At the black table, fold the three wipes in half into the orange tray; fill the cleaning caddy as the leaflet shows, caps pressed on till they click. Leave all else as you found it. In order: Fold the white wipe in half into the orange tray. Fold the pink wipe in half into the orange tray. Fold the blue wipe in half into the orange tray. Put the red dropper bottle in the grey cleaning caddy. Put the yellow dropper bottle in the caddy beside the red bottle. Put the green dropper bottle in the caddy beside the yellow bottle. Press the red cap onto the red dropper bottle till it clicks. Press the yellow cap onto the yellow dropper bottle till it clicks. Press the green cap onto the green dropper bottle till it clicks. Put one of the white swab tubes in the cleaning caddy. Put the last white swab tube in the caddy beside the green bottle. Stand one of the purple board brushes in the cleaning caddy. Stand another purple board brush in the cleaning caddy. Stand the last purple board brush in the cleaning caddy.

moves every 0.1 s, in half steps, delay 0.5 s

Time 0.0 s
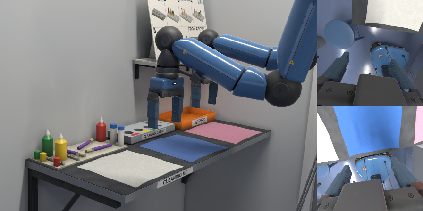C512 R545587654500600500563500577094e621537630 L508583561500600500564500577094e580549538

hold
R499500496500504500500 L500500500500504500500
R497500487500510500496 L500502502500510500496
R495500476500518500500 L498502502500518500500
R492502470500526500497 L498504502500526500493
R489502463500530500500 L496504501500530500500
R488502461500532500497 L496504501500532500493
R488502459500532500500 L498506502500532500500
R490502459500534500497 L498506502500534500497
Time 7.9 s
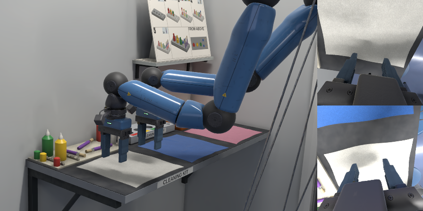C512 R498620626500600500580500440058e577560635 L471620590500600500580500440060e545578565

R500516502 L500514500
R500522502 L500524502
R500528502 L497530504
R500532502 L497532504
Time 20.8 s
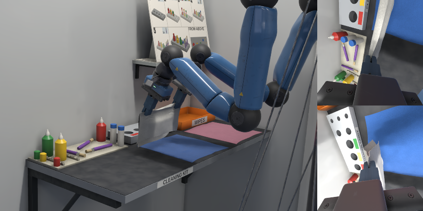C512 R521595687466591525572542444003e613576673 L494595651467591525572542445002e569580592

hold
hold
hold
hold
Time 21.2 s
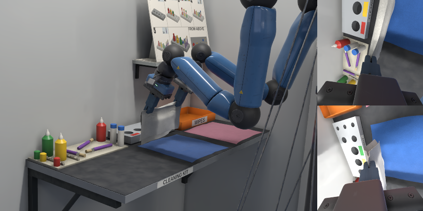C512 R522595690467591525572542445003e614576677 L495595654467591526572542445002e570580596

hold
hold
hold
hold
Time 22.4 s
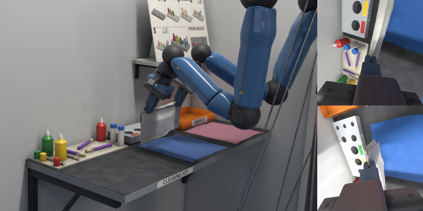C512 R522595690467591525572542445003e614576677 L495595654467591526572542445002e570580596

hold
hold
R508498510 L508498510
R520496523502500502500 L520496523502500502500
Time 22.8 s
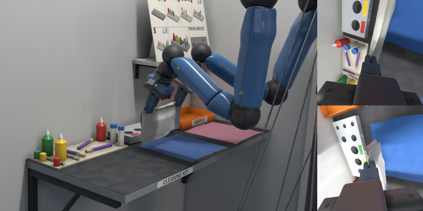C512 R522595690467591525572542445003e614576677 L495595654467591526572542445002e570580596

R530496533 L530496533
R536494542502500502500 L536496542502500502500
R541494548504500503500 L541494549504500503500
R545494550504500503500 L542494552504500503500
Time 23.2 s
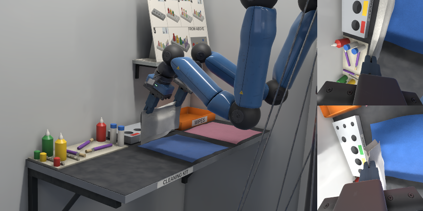C512 R522595691466591525572542445003e614576677 L495595655467591526572542445002e570580596

R544494552504500503500 L544494552504500503500
R544496554503500505500 L544496554503500505500
R544496554503502505500 L544496554503500505500
R544496552505502503500 L544496554504500503500
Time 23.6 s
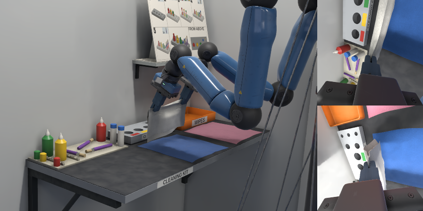C512 R530594699465590526571544446003e622578679 L503594664465589527571545446002e571580596

R542496552505500503500 L544496554504502503500
R542498552504500503500 L542496554504502503500
R544498554504500503500 L542498552504500503500
R544498554503500505500 L544498552504500503500
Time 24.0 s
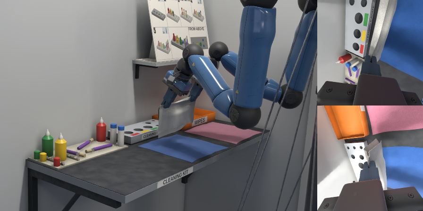C512 R540593711462588528570547446003e631580680 L513593676461588529570548447002e570580598

R544500554503500505500 L544498554504500503500
R542498554505502503500 L544498554503500505500
R542498554505502503500 L542498554503500505500
R541498556505500507500 L539498555505500505500
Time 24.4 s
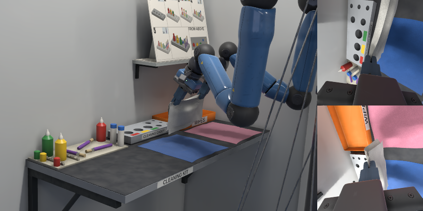C512 R550592723460586531569551448003e638580679 L522593688459586531568551448002e569580603

R537500559508500510500 L537498559509500508500
R532500560510500510500 L534496562510502510500
R530500562508500510500 L530496563510502512500
R525500565508500510500 L525498565508500512500
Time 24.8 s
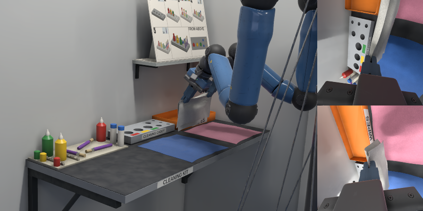C512 R559592735457584533567554449003e643580676 L532592700456584533567554449002e570579610

R518500567510502512500 L519500565508500510500
R512502568510502512500 L512498568510500510500
R502504568512500513500 L502498568511502515500
R490504567513500515500 L490498567513502517500
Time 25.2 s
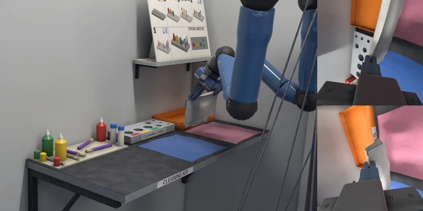C512 R567592749450578537563562453003e645580674 L540592714450578538562562453002e572577618

R473508562511500515500 L473502562511500515500
R460510555511500515500 L458506554510500512500
R453512549510500512500 L451508549510500512500
R449514547508500510500 L449508547510500510500
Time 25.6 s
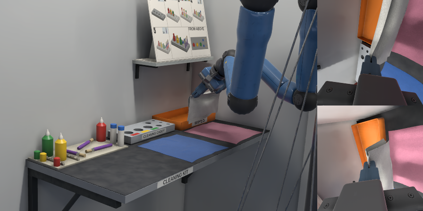C512 R570593764444571543556571457003e642580676 L542592729443570543556571457002e573574627

R448514544508500510500 L448510544508502510500
R446514542506500509500 L446512542507500508500
R446516542505500505500 L446514542505500505500
R447518540504500503500 L447516540
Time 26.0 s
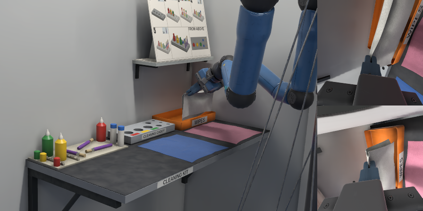C512 R562595777437561548548580463003e638580682 L535593742436561548548580463002e572571635

R450518534 L447518536502500502500
R455516531 L453518531
R462514523 L462516523
R472510515500500502500 L472510515
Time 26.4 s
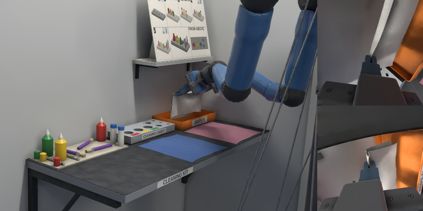C512 R551599788433554551543584467003e632579691 L523596752433554551543584467002e569567643

R486504507 L486504507
R498498502502500500500
hold
hold
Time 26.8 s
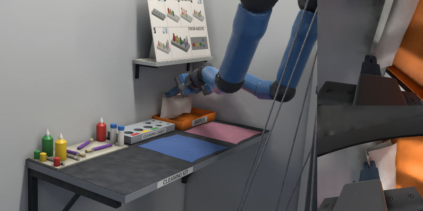C512 R541603795433554551543584468003e626577699 L513600760433553551542585468002e564561651

hold
hold
hold
hold
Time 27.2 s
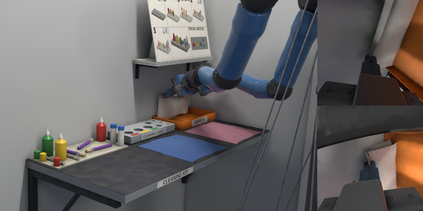C512 R539603796433553552542585468003e625576700 L512601761433553551543585468002e563559652

hold
hold
hold
hold
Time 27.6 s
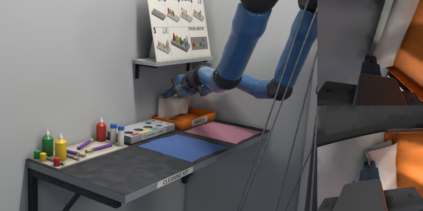C512 R539604796433553552542585468003e625576700 L511601761433553551543585468002e563559652

hold
hold
hold
R502504500498500500500 L502504500
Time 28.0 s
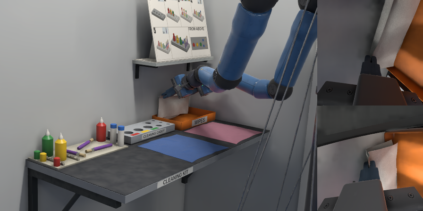C512 R539603796433553552542585468003e625576700 L512601760433553551543585468002e563559652

R506510501 L506510501
R510516502498500498500 L510514500498500498500
R513520499497500495500 L515518499496500497500
R513520497495500495500 L515522497495500495500
R514522493493500492500 L516524493493500492500
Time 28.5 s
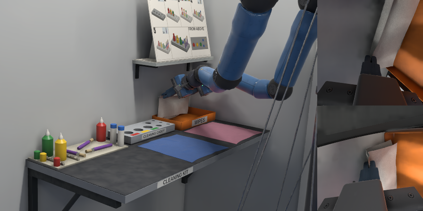C512 R539604796433553551542585468003e625576701 L512601761433553551543585468002e563559652

R514522491494500491500 L517524489494502491500
R517522489492500490500 L517524487494500491500
R515522489492500490500 L517524487492500490500
R515520489492500490500 L519524488492500490500
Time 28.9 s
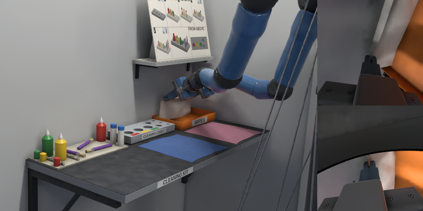C512 R542608796434557550545582466003e625576701 L514605760434556550545583466002e564559653

R515520489492500488500 L519524488492500488500
R517520489492500488500 L517522487490500488500
R515520489490500488500 L515522487490500488500
R515518489490500488500 L517522487490500488500
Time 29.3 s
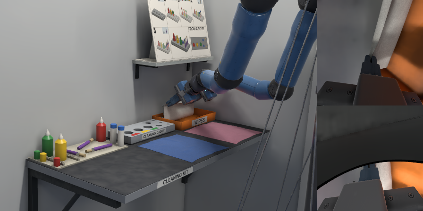C512 R545613794439564546551577461003e626576700 L518611758438563547550577461002e565559652

R513518488491500486500 L517522485491500486500
R515518489489500485500 L517520485491500486500
R515516489489500485500 L515520487489500485500
R515516489490500488500 L517520487488500487500
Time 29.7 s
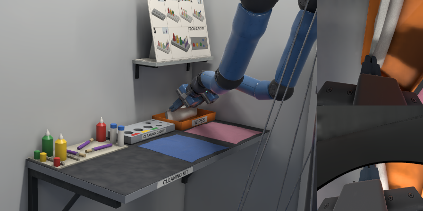C512 R548618791445572542557569456003e626576700 L522616755444572542557570456002e565559652

R515514489490500488500 L517518487490500488500
R515514489489500485500 L517516487491500486500
R515512487489500485500 L517514487491500486500
R515512489491500486500 L517514489488500487500
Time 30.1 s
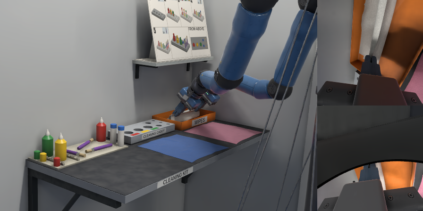C512 R551622789453581536564559451003e624576702 L526621752453580536564560451002e564559653

R515510489490500488500 L515512489490500488500
R512508490490500490500 L513510488492500488500
R510506492494500491500 L510510490494500491500
R508504493495500493500 L508506493493500492500
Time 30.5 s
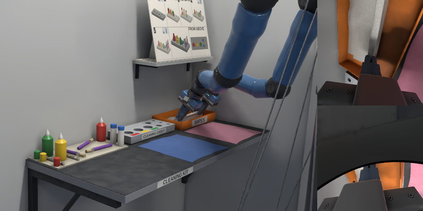C512 R555625786461588529570548447003e623575703 L530625749461587530569549447002e564558654

R505502497
hold
hold
hold
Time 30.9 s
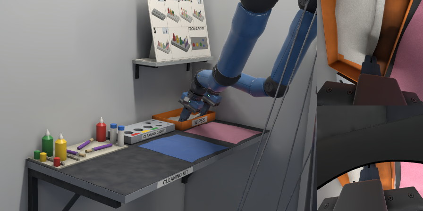C512 R557627784469592524573539444003e622574705 L533628747468592524573540444002e563556655

R500498500500500500512 L500500500500500500512
hold
hold
hold
hold
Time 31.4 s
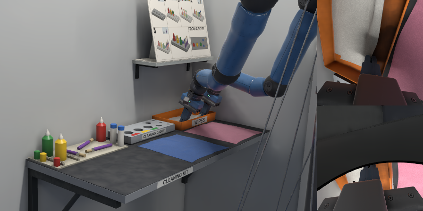C512 R558628784470593522574537444003e622574705 L533628747470593523574538444002e563556656

R500500498
hold
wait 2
R502490498502500500500 L505488497502500502500
R507480497504500503500 L507478495504500503500
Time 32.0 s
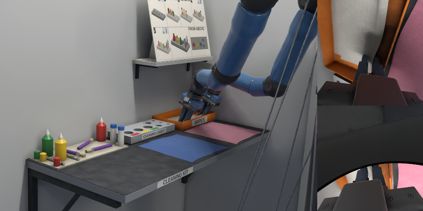C512 R558628784470593522574537444015e622574705 L533628747470593523574538444014e563555656

R509476494 L509474494
R510474492502500502503 L510476492502500502504
R512478490502500502500 L510476492
R512480490500500500506 L512478490500500500506
R512480490 L514480491
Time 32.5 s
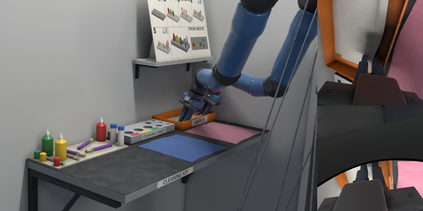C512 R559626784469592524573539444015e622575704 L534626746469592524573539444014e564558654

R515482487498500498503 L513482488498500498503
R515484485 L513484486
R515484487498500498503 L515484489498500500503
R517486485 L515486487498500498500
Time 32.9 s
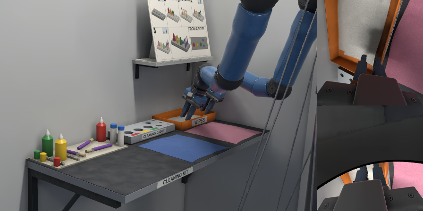C512 R561620782468592524573540444021e625576702 L536620744468592525573540444020e565561651

R517488485 L513488486
R510492492 L508494491
R502496498
hold
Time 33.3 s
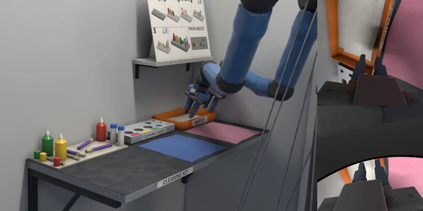C512 R565617779470592524573538444027e626577699 L539616742469592524573539444026e566563648

hold
hold
hold
L502498500
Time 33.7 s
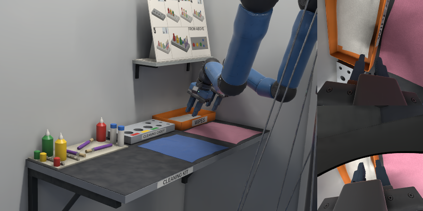C512 R567615777470592523574538444027e628577698 L541615740470592524574538444026e567564647

hold
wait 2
R508500489496500497503 L508500491496500497503
R517500477495500493508 L517500479495498495508
R527500467494500491500 L523502468493498492500
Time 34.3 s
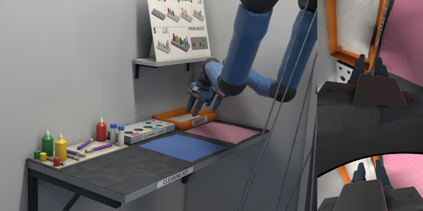C512 R567615777470593523574538444027e628577698 L541615740470593524574538444026e567564647

R535502458492498490515 L529502459492500490507
R539504453490498488500 L536504454491500486500
R541508451489500485524 L539508453489498485509
R543510452487500483500 L541510453487498483500
R543514450486498481510 L541514451485500483504
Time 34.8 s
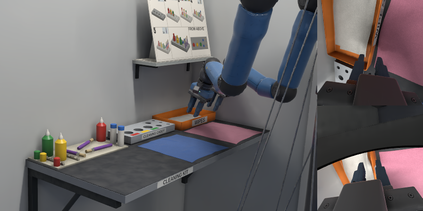C512 R569615773473594521575534443027e629578696 L544615737473594521575534444034e568565645

R540522455487498483500 L540522455485500483500
R539532459489500485500 L537532461487500485500
R531538468490500488500 L531538468490500488500
R523540476492500490504 L525542477492500488504
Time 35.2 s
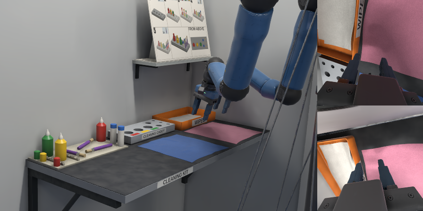C512 R578616763483598513578522441050e632579690 L552616727482598513578522442050e569569639

R518534483493500492500 L518536483496500491500
R513526488495500493500 L510526490497500495500
R505514495 L505514495
R500504498
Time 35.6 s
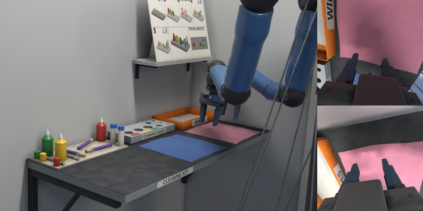C512 R587622753495600504580507441055e635580686 L560622718494600504580507440054e569571636

hold
hold
R500506500 L500506498
R500512500500502502500 L500512498500500498500
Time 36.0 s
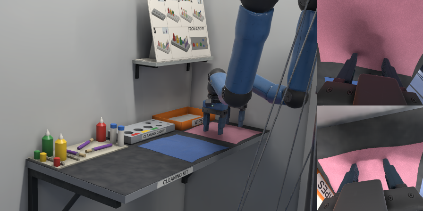C512 R591629750500600500580500441059e636580685 L564629714500600500580500440058e570571635

R500508500
R500502500
L500500500
hold
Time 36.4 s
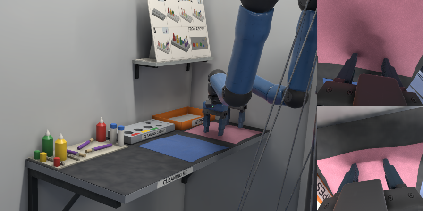C512 R591630750500600500580500441059e636580685 L564630714500600500580500440058e570571634

R500500500
R500502500 L500502500
R500506500 L500504500
R500508500 L500504500
R500510500500500500497 L500504500
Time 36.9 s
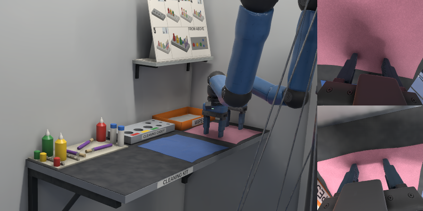C512 R591631750500600500580500440059e636580685 L564631714501600500580500440058e569571634

R500510500500500500509
R500508500 L500506500
L500508500
hold
hold
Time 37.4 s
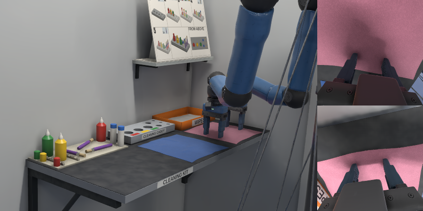C512 R591632750500600500580500440059e636580685 L564632714500600500580500440059e569571634

hold
hold
R500510500500500500492 L500506500500500500490
hold
R500508500 L500508500
